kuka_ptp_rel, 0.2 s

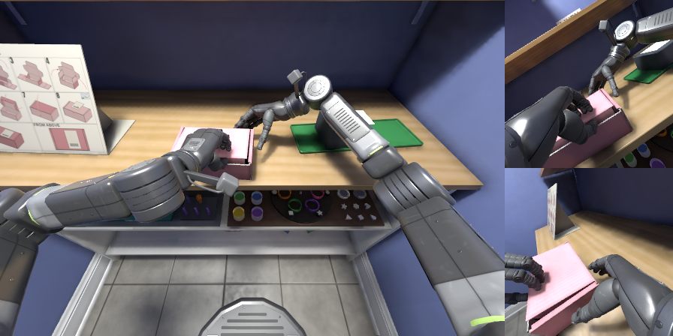R joints 79 18 -52 62 104 -73 8, 583 14 916, -53 55 -64, 75 67 -4, 93, tips 15 -7 124, 21 100 126, 4 101 126, -12 102 122, -28 101 104. L joints 74 42 -64 139 21 -86 75, 476 71 940, 45 -21 -87, -87 13 -48, 23, tips 18 -35 121, 21 -71 125, 4 -75 125, -13 -75 122, -28 -70 109. Torso joints 188. Base. Head 0 40. Camera 156 0 1267, 66 0 -76, 0 -100 0

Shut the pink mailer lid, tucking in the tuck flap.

R: PTP_REL {A1 0.02, A2 -0.04, A3 0.00, A4 -0.09, A5 0.01, A6 -0.02, A7 -0.04}
R: GRIP(93.4)
L: PTP_REL {A1 0.87, A2 -0.30, A3 0.95, A4 -0.70, A5 4.41, A6 -1.54, A7 -0.66}
L: GRIP(61.0)
L: SET_thumb({thumb_x -1.1, thumb_y 21.3, thumb_z -0.1})
L: SET_index({index_x -0.3, index_y -11.2, index_z 0.0})
L: SET_middle({middle_x 0.1, middle_y -12.1, middle_z 0.0})
L: SET_ring({ring_x 0.0, ring_y -9.9, ring_z 0.0})
L: SET_little({little_x 0.0, little_y -14.3, little_z 0.0})
